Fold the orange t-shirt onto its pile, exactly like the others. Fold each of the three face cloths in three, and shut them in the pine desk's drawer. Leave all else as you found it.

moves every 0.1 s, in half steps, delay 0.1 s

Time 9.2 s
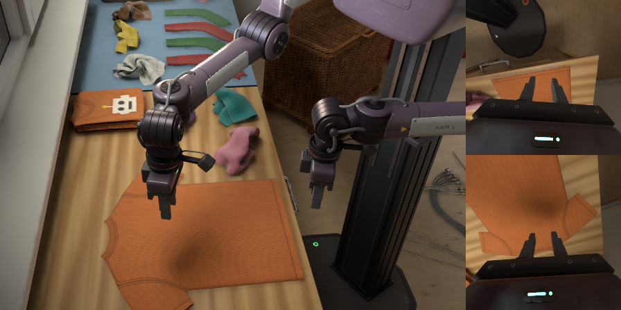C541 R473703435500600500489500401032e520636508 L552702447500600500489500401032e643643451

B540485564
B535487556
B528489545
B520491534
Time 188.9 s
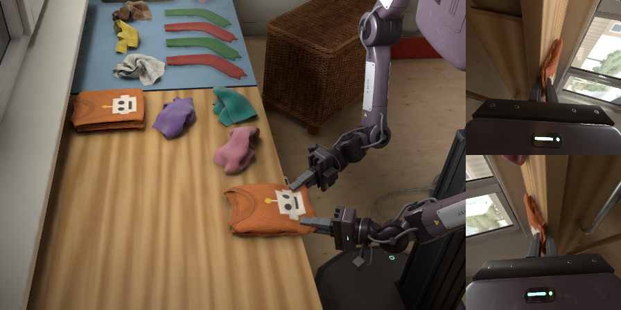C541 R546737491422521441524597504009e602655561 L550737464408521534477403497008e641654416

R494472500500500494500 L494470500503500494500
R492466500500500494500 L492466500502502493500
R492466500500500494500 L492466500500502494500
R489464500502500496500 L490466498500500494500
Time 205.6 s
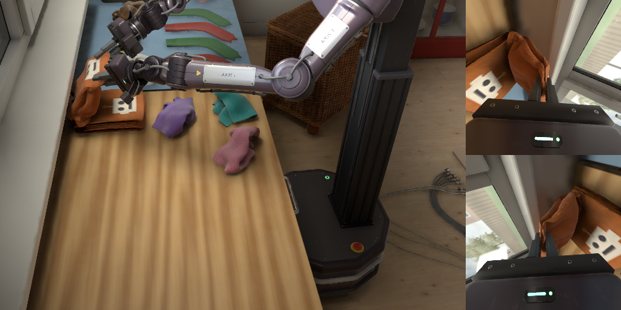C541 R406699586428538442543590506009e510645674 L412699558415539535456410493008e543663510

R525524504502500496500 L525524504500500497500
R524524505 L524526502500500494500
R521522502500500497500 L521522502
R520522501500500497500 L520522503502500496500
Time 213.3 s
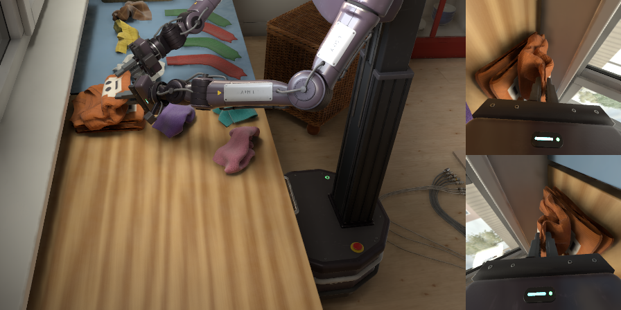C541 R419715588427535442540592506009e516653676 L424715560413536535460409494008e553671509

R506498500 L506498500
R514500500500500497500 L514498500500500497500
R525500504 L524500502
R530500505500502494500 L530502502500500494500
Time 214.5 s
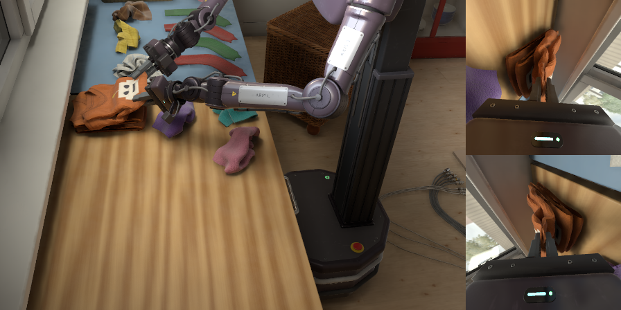C541 R432718590430543443548587507009e520652684 L437718562417543535452413493008e562673504

R521510502500498492500 L521512502502502493500
R518512502500500492500 L518510502502500493500
R516510502502500493500 L516510502502500493500
R514508500502500493500 L513510502502500493500
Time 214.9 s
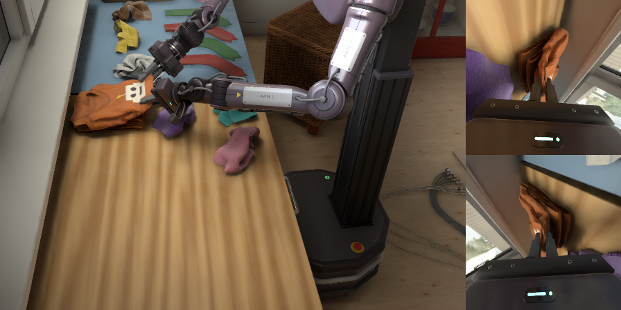C541 R437721590433547443554584507009e522652686 L442721562420547536447415493008e565673503

R508508500500500494500 L510508502502500493500
R506504500500500497500 L507504502500500494500
hold
hold
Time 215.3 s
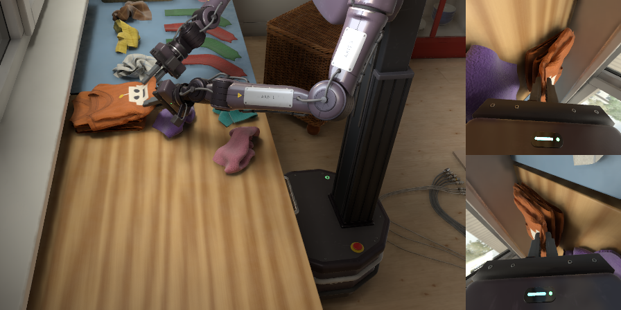C541 R438723590435550443557582508009e522652686 L443723563422551536443418492008e565673503

hold
R503498500500500500504 L503498500500500500510
R501498499500500500511 L501498499500500500512
hold
R501498501500500500521 L503498500500500500522
L503498500
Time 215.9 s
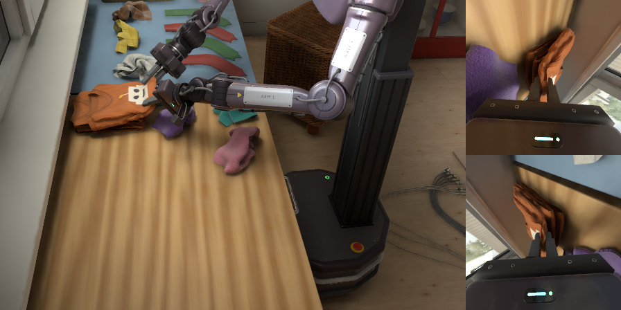C541 R438723590435550443557582508010e522652686 L443723563422551536443418492019e565673503

R503498500500500500515 L504498499501500501505
R507498507 L509498492
R511498517 L515496483
R516496532 L523494475
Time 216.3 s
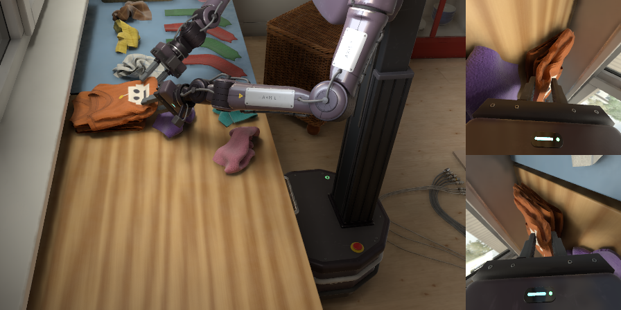C541 R439723592435551443557582508031e522652687 L444723562422550536444418492031e566673502

R519492537500500500503e509482527 L529494470
R516492537 L525494468
R510492529 L519492471501498499504
R505488520497508491500 L511488479509488492500
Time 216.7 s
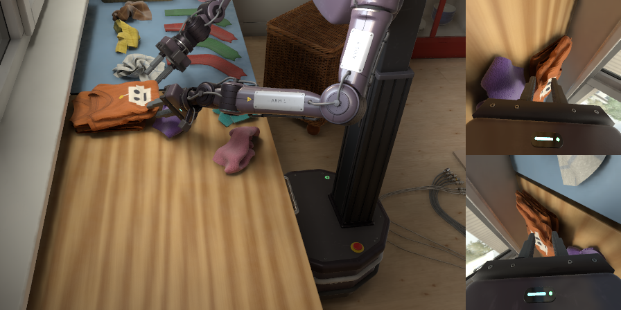C541 R442722600435551443557582508034e525648693 L450722555422550536443418492031e571672497

R502482514494516481503 L505482485515478486506
R500474511494518479500 L505476490519476485500
R500470511494518479500 L505470490519474485500
R500468508492520477500 L503468492519474485500
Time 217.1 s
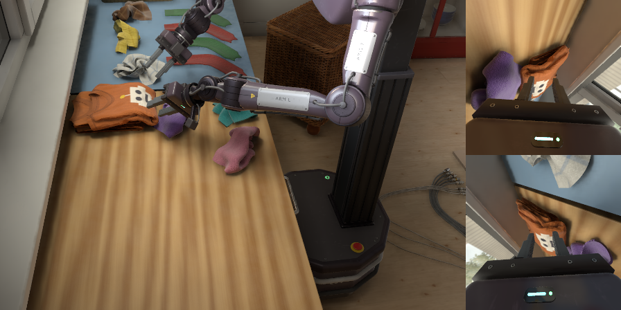C541 R442716603436558449569572496037e526645697 L451716552422555529438427470037e574672497

R501468507492520477503 L503470492519474485503
R501472504492520480500 L503472494519476485500
R500476503492520480500 L503476497517474484500
R501482499492520477500 L501482499519474482500
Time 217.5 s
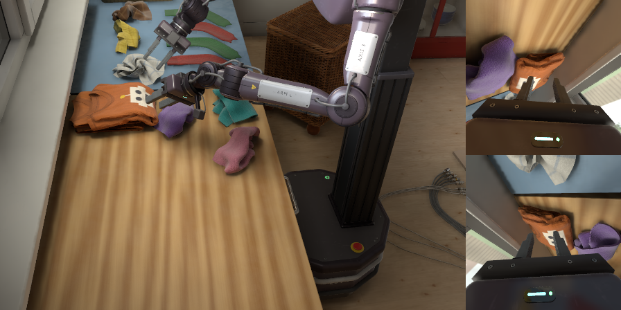C541 R442711604439565455578559480040e525643697 L451711550424561522438441449040e575674500

R501486499492520477500 L501486501520474484500
R501488499491520476500 L501490499520472484500
R499488499491520476503 L501490499522472482500
R499488499494520476500 L501488501522472482500
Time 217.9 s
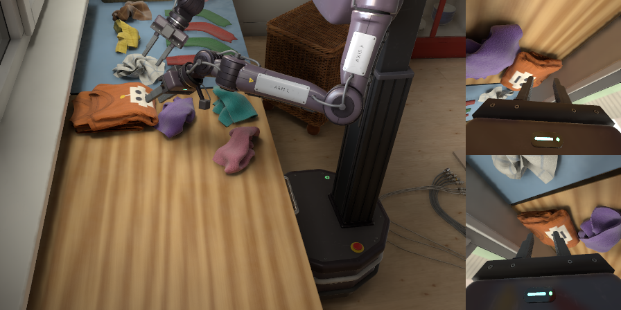C541 R442708604444572459583545466040e523643696 L451708550427567517443456430040e574677505

R497488497494520476500 L501488501519472482503
R496490496491522476500 L501490499519472482500
R496490496491522476500 L501490499520472484500
R496490496492520477500e474496472 L501490501520472484500
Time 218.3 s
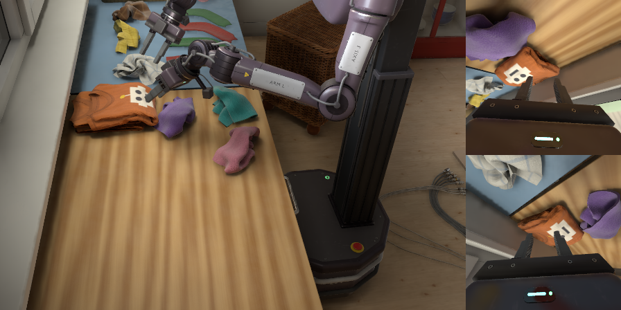C541 R441706604452579462582527450043e520643692 L451706551434574513456475414043e571680515

R497490494492520477500 L501490501520472484500
R495490494492522477500 L500490500520472484500
R493490493494522476503 L500492500520472481500
R493492490491520476500 L501492501520472481500
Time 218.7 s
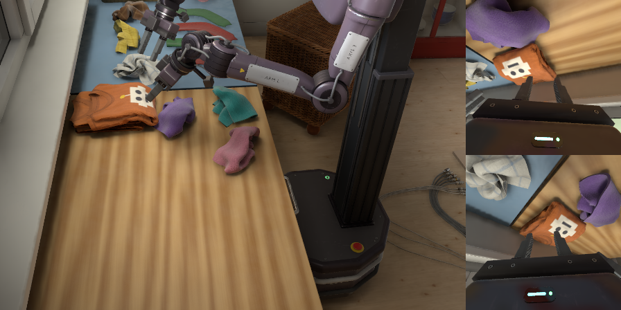C541 R439705603460585464576509436043e515643686 L450704551441580512473494404043e568682526

R493492490491520476500 L501492501520472484503
R492492491492520477500 L500492503520472484500
R492492491494520479500 L500494503519474485500
R496496493496512487500 L501496501510484490500
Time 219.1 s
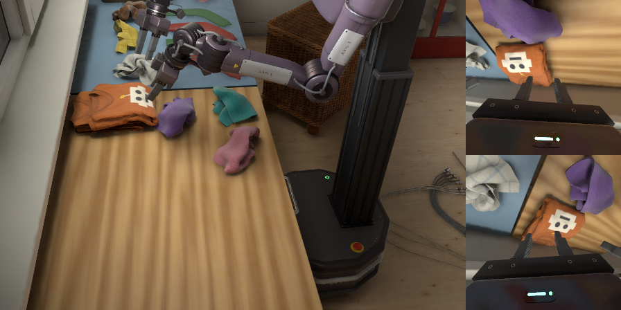C541 R437703601471589464565491425046e511642679 L450703552450585513495512401044e564681538

R500496494499504496500 Le486494494
R504498499499502499500 L503498497501498499500
R499498496497508491500 L501498499509490495500e483492505
R493498490495514483500 L501496504516480488500
